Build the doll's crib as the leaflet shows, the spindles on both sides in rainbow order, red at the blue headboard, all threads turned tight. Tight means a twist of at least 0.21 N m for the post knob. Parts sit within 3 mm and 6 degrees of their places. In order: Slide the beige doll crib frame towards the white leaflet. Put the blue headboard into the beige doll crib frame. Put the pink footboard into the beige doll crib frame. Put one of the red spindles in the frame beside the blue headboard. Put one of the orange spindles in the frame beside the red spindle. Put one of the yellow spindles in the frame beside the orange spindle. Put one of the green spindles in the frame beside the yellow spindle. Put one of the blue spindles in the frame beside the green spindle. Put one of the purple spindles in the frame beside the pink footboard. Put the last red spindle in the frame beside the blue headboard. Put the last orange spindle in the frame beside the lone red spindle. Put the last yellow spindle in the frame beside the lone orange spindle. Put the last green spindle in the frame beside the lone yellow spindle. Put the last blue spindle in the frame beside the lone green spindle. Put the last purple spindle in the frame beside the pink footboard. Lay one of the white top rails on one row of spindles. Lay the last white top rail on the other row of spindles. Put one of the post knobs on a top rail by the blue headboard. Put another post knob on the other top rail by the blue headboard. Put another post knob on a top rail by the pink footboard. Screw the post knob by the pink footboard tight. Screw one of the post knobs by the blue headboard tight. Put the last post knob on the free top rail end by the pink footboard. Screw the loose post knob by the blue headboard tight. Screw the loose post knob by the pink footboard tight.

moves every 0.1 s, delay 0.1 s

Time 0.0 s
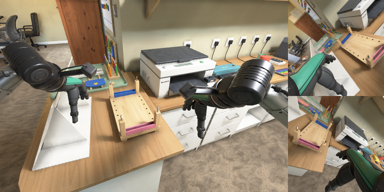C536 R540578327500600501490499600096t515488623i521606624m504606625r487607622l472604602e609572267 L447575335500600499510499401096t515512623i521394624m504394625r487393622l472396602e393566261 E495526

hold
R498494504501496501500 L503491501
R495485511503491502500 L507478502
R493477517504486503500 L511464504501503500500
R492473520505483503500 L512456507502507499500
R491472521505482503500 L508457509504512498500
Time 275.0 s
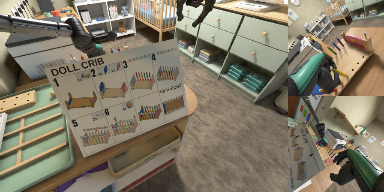C545 R534534367474595514415470543034t515522624i524571625m506571625r490540566l479539560e588522276 L449587381500600500512500401003t517466606i518442608m507455563r490457555l478458551e407508290 E511534

L500504499
L500504499
hold
L500502500
hold
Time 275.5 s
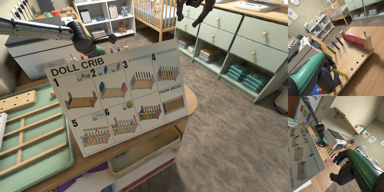C545 R534534367474595514415470543034t515522624i524571625m506571625r490540566l479539560e588522276 L449590381500600500512500401003t517466606i518442608m507455563r490457555l478458551e407509290 E511534

hold
L500499500
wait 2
L500502500
L500504500
L500506500
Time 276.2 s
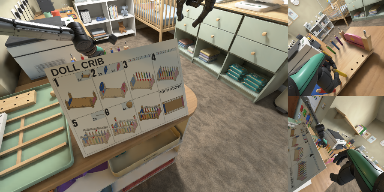C545 R534534367474595514415470543034t515522624i524571625m506571625r490540566l479539560e588522276 L450591381500600500512500401003t517466606i518442608m507455563r490457555l478458551e408509291 E511534

L500505500
L500503499
L500502499
hold
hold
L500502500
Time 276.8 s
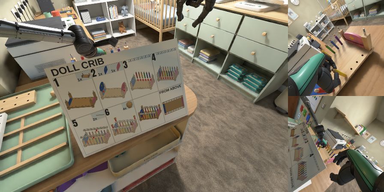C545 R534534367473595514415470543034t515522624i524571625m506571625r490540566l479539560e588522276 L450592381500600500512500401003t517467606i518442608m507455563r490457555l478458551e408509291 E511534

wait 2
Lt501498499i501504498
Lt500500499i500500501
Lt500501500i500499500
Lt500502500i500498500
Lt500503500i500498499
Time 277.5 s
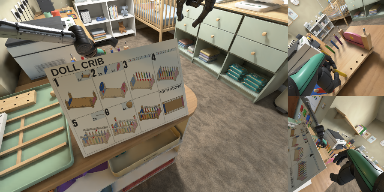C545 R534534367473595514415470543034t515522624i524571625m506571625r490540566l479539560e588522276 L449592381500600500512500401005t517468606i518441608m507455563r490457555l478458551e408510291 E511534

Lt500503500i500497500
Lt499508501i498491500m500501504r500502504l501502502
Lt500506501i499492500m500501506r500501503l500501502
Lt500503500m500500506r500502506l500501504
Lm499500506r500500504l500501503
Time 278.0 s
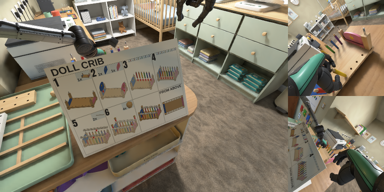C545 R534534367474595514415470543034t515522624i524571625m506571625r490540566l479539560e588521276 L450592381500600500512500401017t517475607i517432608m507456569r490459559l478459553e408510291 E511534

Lm499500505r500501503l501502504
Lr500500502l501501503
Lm500500502r500500502l501501504
Lr500500502l500500502
L500487500r500500502
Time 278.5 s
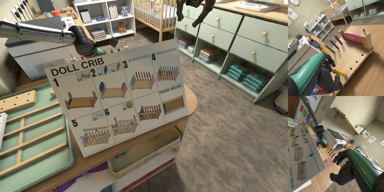C545 R534534367473595514415470543034t515522624i524571625m506571625r490540566l479539560e588521276 L450592381500600500512500401016t517475606i517431608m506456574r490459564l479461559e408510291 E511534

L500465500l500500501
L495451497500498500500r500500501
L485451493500494500500
L472466488499489500500
L459482485499485500500
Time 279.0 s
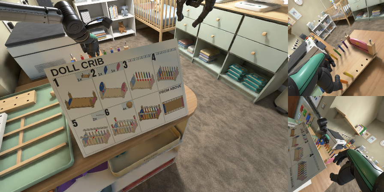C545 R534534367473595514415470543034t515522624i524571625m506571625r490540566l479539560e587522276 L444573379500600500519500402016t517475606i517431608m506456574r490459566l479461560e403503284 E511534

L450496482499482500500
L448501481500481500500
L448502481500480500500
L449502481499480500500
L449502481499480500500
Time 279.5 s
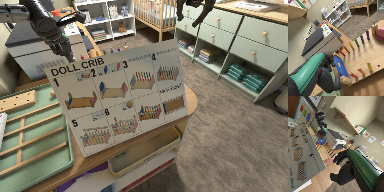C545 R534534367473595514415470543034t515522624i524571625m506571625r490540566l479539560e588522276 L417572369500600500553500415016t517475606i517431608m506456574r490459566l479461560e391506273 E511534

L448503480499480500500
L447503480499480500500
L448503480499481500500
L448502481500481501500
L448502481500480501500
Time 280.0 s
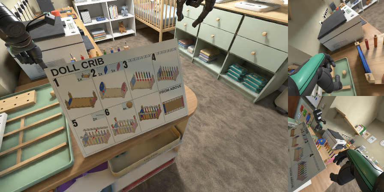C545 R534534367473595514415470543034t515522624i524571625m506571625r490540566l479539560e588522276 L394573360501600500575500434016t517475606i517431608m506456574r490459566l479461560e382514263 E511534

L448502481499480501500
L447503480499480500500
L447503480499480501500
L447503480499480501500
L448502480499480501500
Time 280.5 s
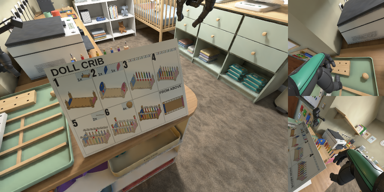C545 R534534367473595514415470543034t515522624i524571625m506571625r490540566l479539560e588522276 L365574350501600500594499466016t517475606i517431608m506456574r490459566l479461560e377525256 E511534

L448502479499480500500
L447502479500480501500
L447502480500480501500
L448504480499481501500
L449504480499481501500
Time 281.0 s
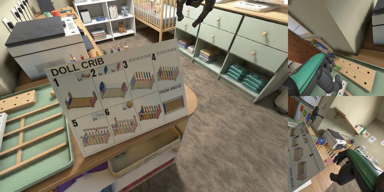C545 R534534367473595514415470543034t515522624i524571625m506571625r490540566l479539560e588522276 L342575341501600500600499496016t517475606i517431608m506456574r490459566l479461560e375532255 E511534

L459510483500484501500
L472517489500489501500
L485521495500495501500
L494517498500498501500
L499510499
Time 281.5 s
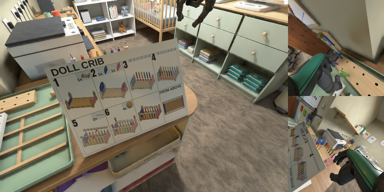C545 R534534367474595514415470543034t515522624i524571625m506571625r490540566l479539560e588522276 L329583336500600500599500513016t517475606i517431608m506456574r490459566l479461560e376528256 E511534

L501505500
hold
L500500500
hold
hold
L500507500
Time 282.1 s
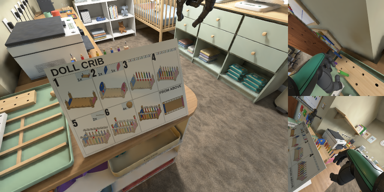C545 R534534367474595514415470543034t515522624i524571625m506571625r490540566l479539560e588521276 L329584337500600500599500513016t517475606i517431608m506456574r490459566l479461560e376529256 E511534

L499514500
L499519500
L499517500
L500513500
L500507500
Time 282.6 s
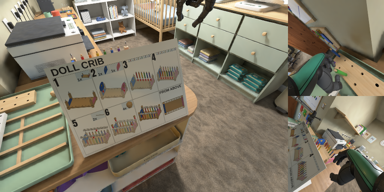C545 R534534367474595514415470543034t515522624i524571625m506571625r490540566l479539560e588522276 L329592336500600500599500513016t517475606i517431608m506456574r490459566l479461560e377528258 E511534

L501503499
L501501500
L500501500
hold
hold
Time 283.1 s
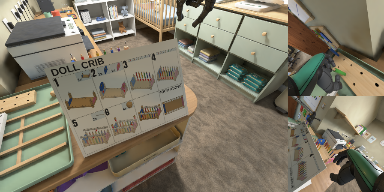C545 R534534367474595514415470543034t515522624i524571625m506571625r490540566l479539560e588521276 L329593337500600500599500513016t517475606i517431608m506456574r490459566l479461560e377528258 E511534

hold
Lt500495500i500505500
hold
Li500505500
Li500505500
Lt500499500i500505500
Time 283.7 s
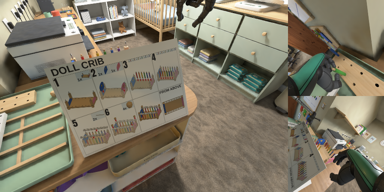C545 R534534367474595514415470543034t515522624i524571625m506571625r490540566l479539560e588522276 L329593337500600500599500513009t517470606i518436608m506456574r490459566l479461560e377528258 E511534

Lt501498500i501505500
Lt501497500i501505500
Lt500496500i501505500
Lt500499500i500501500
Lt500499498i500502498m500500499l500500499
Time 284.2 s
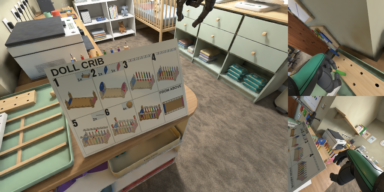C545 R534534367474595514415470543034t515522624i524571625m506571625r490540566l479539560e588522276 L329593337500600500599500513003t518468607i519442609m506456574r490459566l479461560e377528258 E511534

Lt501496497i501504496m500500497r500500497l501500497
Li501505497
Lt500495498i501506497m500500497r500500497l501500497
Lm500500497r500500497l501500497
Lm500500497
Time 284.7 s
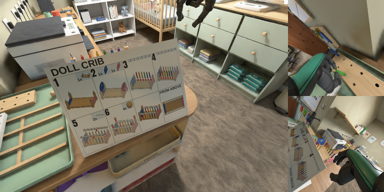C545 R534534367474595514415470543034t515522624i524571625m506571625r490540566l479539560e588522276 L329593337500600500599500513002t518467606i519442608m506456570r490460562l479461556e377528258 E511534

Lt500498499i501505498m500500497r500500497l500500498
Lt499500500i500503499m500500497l500499498
L500499500r499499499l500499499
L501495500t500499499m501500500l500499500
L501490499m500500501
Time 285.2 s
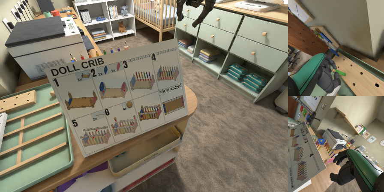C545 R534534367474595514415470543034t515522624i524571625m506571625r490540566l479539560e588522276 L329593337500600500599500513003t517467606i518442608m506456566r490459559l479460553e377528258 E511534

L500481499
L500472499
L500457500
L501447500i501504498
L505441501500502500500
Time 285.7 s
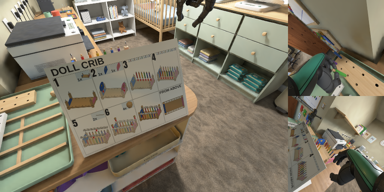C545 R534534367474595514415470543034t515522624i524571625m506571625r490540566l479539560e588522276 L329576337500600500599500513003t518467606i518442608m506456567r490459559l479460554e376527256 E511534

L512444504500504500500i501505498
L528458510500509500500t500498499m500500499r500499499
L543474515499515500500m500499498l500499499
L552487519499518500500i501505497r500499498
L555493521500519500500t500497499i501506497m500499498l500499498
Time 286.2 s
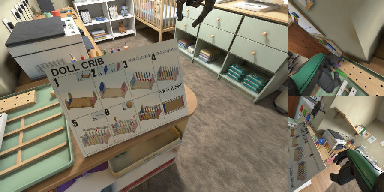C545 R534534367474595514415470543034t515522624i524571625m506571625r490540566l479539560e588522276 L342558341500600500600500497003t518467606i519442608m506456565r490458559l478459553e377520256 E511534

L556497522500520500500t500496498i501506496m500500498r500499498
L557497521500520499500
L556496521500520499500
L557496521501520499500
L557497522501520499500
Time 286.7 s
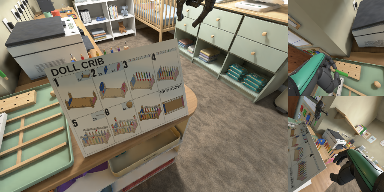C545 R534534367474595514415470543034t515522624i524571625m506571625r490540566l479539560e588521276 L370556351499600499593501464003t518467606i518443608m506455563r490457556l478458551e380514258 E511534

L557497521501520499500
L557497521501520499500
L556496521501520500500
L556496522500520500500
L557496522500520499500
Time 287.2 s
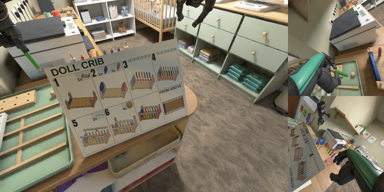C545 R534534367474595514415470543034t515522624i524571625m506571625r490540566l479539560e588521276 L398555362499600500576501435003t518467606i518443608m506455563r490457556l478458551e387504266 E511534

L558497521501520499500
L557497521501520499500
L556496521501520499500
L556496521501520499500
L557497521501520499500
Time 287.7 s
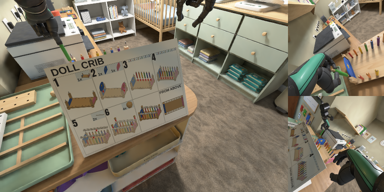C545 R534534367474595514415470543034t515522624i524571625m506571625r490540566l479539560e588521276 L429553373499600499547500412003t518467606i518443608m506455563r490457556l478458551e399498276 E511534

L557498522501520499500
L556500522501520500500
L553507520501518500500e524509525
L542524516501514499500e515518523
L528542511501510499500e509520519
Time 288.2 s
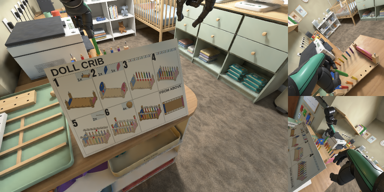C545 R534534367474595514415470543034t515522624i524571625m506571625r490540566l479539560e587521276 L453555382499600499519500402003t518467606i518443608m506455563r490457556l478458551e411500288 E511534

L513553507e504519513
L504555503
L500549500500501499500
L500539500t500497498i501505497l500500499
L500527500t500499499i501504498
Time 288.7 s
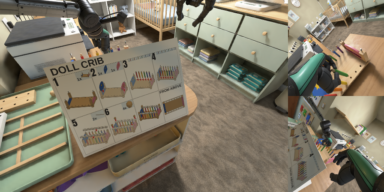C546 R534534367474595514415470543034t515522624i524571625m506571625r490540566l479539560e588521276 L459579384500600500512500401003t518467606i518443608m506455563r490457556l478458551e412508293 E511534

L500516500t499500499i500503498m500500502r500500501l501501501
L500507500m500500503r500501502l501501503
L500503499r500501503
L500501499m500500502
hold
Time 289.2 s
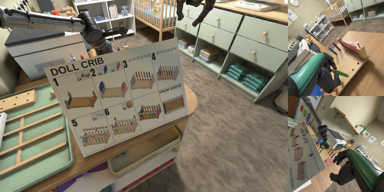C545 R534534367473595514415470543034t515522624i524571625m506571625r490540566l479539560e588521276 L459585384500600500512500401003t517467606i518443608m506456566r490458559l479459554e413510294 E511534

L500500500t500498500
hold
Lt500498499
hold
hold
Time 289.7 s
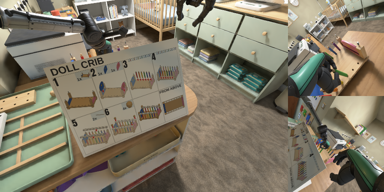C545 R534534367473595514415470543034t515522624i524571625m506571625r490540566l479539560e588521276 L459586384500600500512500401003t517467606i518442608m506456567r490458559l479459554e413510294 E511534

L500500500502500504500i501504498m500500499r500500499
L500502501503500508500e506500503
L501502501503500508500l500500499
L500501500502499505500e502504503
L500500500501500503500
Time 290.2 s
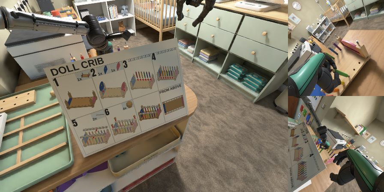C545 R534534367473595514415470543034t515522624i524571625m506571625r490540566l479539560e588521276 L458586385491600503512505401003t517467606i519442608m506456566r490458559l478459553e415510295 E511534

hold
hold
hold
hold
L501499499
L502499499
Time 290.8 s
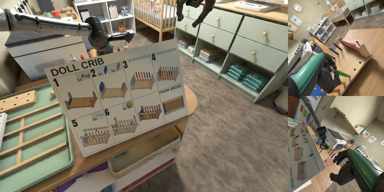C545 R534534367473595514415470543034t515522624i524571625m506571625r490540566l479539560e588522276 L458587385490599504511505401003t517467606i519442608m506456566r490458559l478459553e415510295 E511534

hold
hold
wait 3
L500502499
L500504499
L500505499
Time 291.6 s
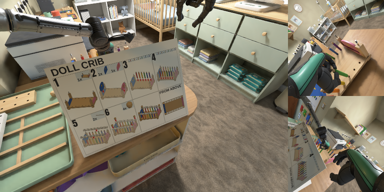C545 R534534367473595514415470543034t515522624i524571625m506571625r490540566l479539560e588522276 L459588384490599504511505401003t517467606i519442608m506456566r490458559l478459553e415511295 E511534

L500504500
L500504500
L500504500
L500503499
hold
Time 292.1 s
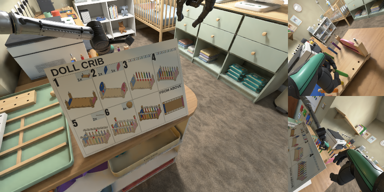C545 R534534367474595514415470543034t515522624i524571625m506571625r490540566l479539560e588522276 L459590384490599504511505401003t517466606i519442608m506456566r490458559l478459553e415511296 E511534

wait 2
L500502500
L500505500
L500506500
L500505500
hold
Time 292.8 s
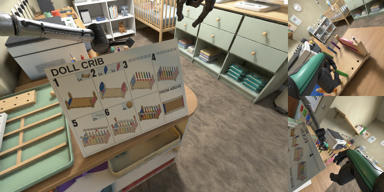C545 R534534367474595514415470543034t515522624i524571625m506571625r490540566l479539560e588521276 L459592384490599504511505401003t517466606i519442608m506456566r490458559l478459553e416512296 E511534

L500502499
Lt501498499i501505498m500500499
L499502500r500499499
L499502500t501497499m500500498r500499498l500499499
Lt500496498i500506497
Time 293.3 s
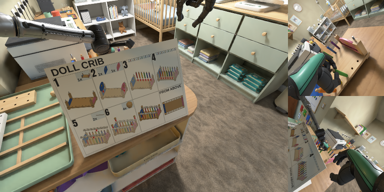C545 R534534367473595514415470543034t515522624i524571625m506571625r490540566l479539560e588522276 L459592385490599504511505401003t518467606i519442608m506456565r490458558l478459553e416512297 E511534

Ll500499499
Lm500499499
Lr500500499
Lt500498499i500503499
Lt501500500i500501500m500501501r500500501
Lt500501500i500499500r500500501
Lt500502500i500498500
Lt500503500i500497500
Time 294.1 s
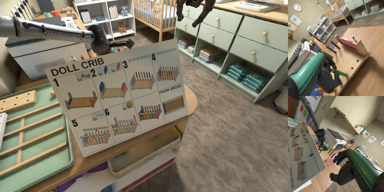C545 R534534367473595514415470543034t515522624i524571625m506571625r490540566l479539560e588522276 L459592384490599504511505401004t518468606i518441608m506456564r490457557l478458551e416512297 E511534

Lt500503500i500497500
Lt499508501i499491500m500501504r500502502l501502502
Lt499506501m500500506r500502504l500501503
Lt499503500m500500506r500501503l501502506
Lm500500506r499499504
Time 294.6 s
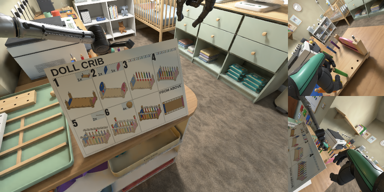C545 R534534367473595514415470543034t515522624i524571625m506571625r490540566l479539560e588522276 L459592384490599504511505401017t517475607i517432608m506456570r490459561l478460555e416512296 E511534

Lr500499504l500500503
Ll500500502
Lm500500501r500500502
Lr500501501
L500487500r500501501
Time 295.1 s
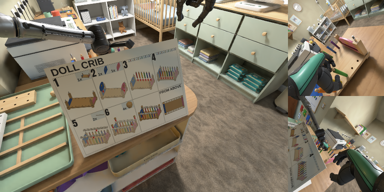C545 R534534367473595514415470543034t515522624i524571625m506571625r490540566l479539560e588522276 L459592384490599504511505401016t517475607i517431608m506457574r490459565l478461559e416512296 E511534

L500466500r500501501
L496450498500499500500
L489448495500498499500
L476460491500496499500
L460478488500494499500
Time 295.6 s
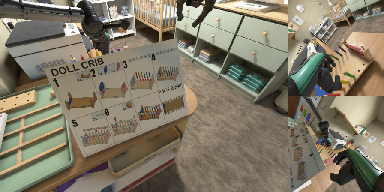C545 R534534367473595514415470543034t515522624i524571625m506571625r490540566l479539560e587522276 L452571382491599504515505401016t517475607i517431608m506457574r490460566l478461559e410505291 E511534

L449493485500492499500
L445500483500491499500e463511476
L445502482499491499500e465513475
L445502483499491499500
L445501483499491499500
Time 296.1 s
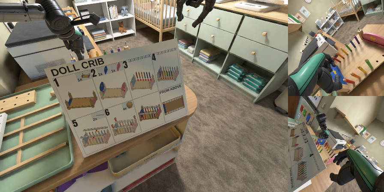C545 R534534367473595514415470543034t515522624i524571625m506571625r490540566l479539560e588522276 L425571374493600503530505405016t517475607i517431608m506457574r490460566l478461559e393510278 E511534

L445502483500491500500
L445502483500491500500
L445502483499492499500
L445502482499492499500
L445502482499491500500
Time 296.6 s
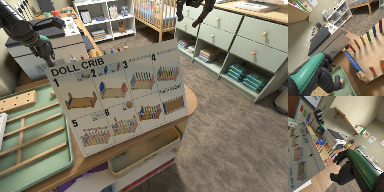C545 R534534367473595514415470543034t515522624i524571625m506571625r490540566l479539560e588522276 L401572367494600502542504409016t517475607i517431608m506457574r490460566l478461559e380521264 E511534

L446502482500491500500
L446502483500491499500
L445503483500491499500
L445502482499491499500
L445502482499491500500
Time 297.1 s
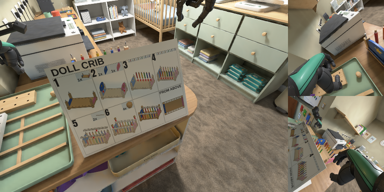C545 R534534367473595514415470543034t515522624i524571625m506571625r490540566l479539560e588522276 L373573358496600501556503417016t517475607i517431608m506457574r490460566l478461559e375537253 E511534

L446502482499491500500
L446502483500491500500e499516490
L446501482500491499500
L445501482500491500500
L446501482500491500500
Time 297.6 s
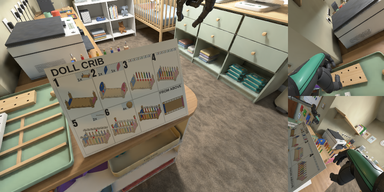C545 R534534367473595514415470543034t515522624i524571625m506571625r490540566l479539560e588522276 L346573350498600500568502427016t517475607i517431608m506457574r490460566l478461559e374545249 E511534

L446502483500491500500
L446501483500491499500
L446501483500491500500
L446500483500492500500
L447502483500492500500
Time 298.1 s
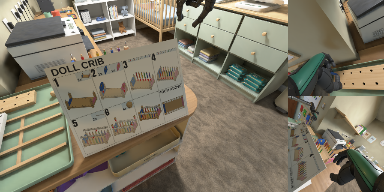C545 R534534367473595514415470543034t515522624i524571625m506571625r490540566l479539560e588522276 L316574340500600500579500438016t517475607i517431608m506457574r490460566l478461559e374543250 E511534

L449504484500492500500
L458509487500493501500
L472515492500495502500
L485518496
L494515499501499501500
